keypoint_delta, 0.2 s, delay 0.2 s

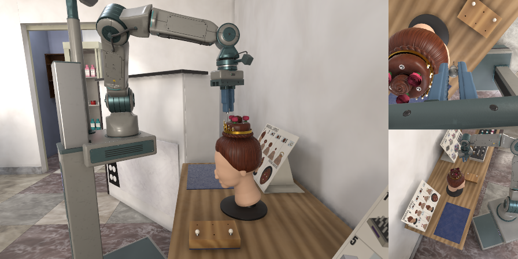R 112 60 725, 3 100 -1, -78 2 -62, 12. Camera 1183, 0 18 98, 100 2 0

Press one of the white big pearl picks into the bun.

R561491563492500492508499511
